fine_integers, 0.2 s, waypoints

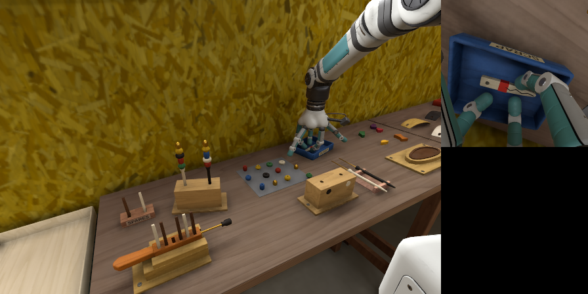R 770 -5 20, 0 0 -100, 6 100 0, 157, tips 0 -124 124, 14 -5 147, 69 95 129, -10 15 147, -37 -12 146. Base. Camera 58 343 424, 89 -1 -46, -5 -100 -7
76987,-490,1992,908,31389,25,15671,0,-12398,12370,1399,-473,14664,6903,9490,12925,-1013,1456,14669,-3679,-1174,14626,0,0,0

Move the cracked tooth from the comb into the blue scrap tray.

76980,-372,3171,909,31386,29,15743,0,-12442,12402,1443,-474,14673,6877,9461,12958,-996,1452,14671,-3692,-1167,14620,-17,-7,0
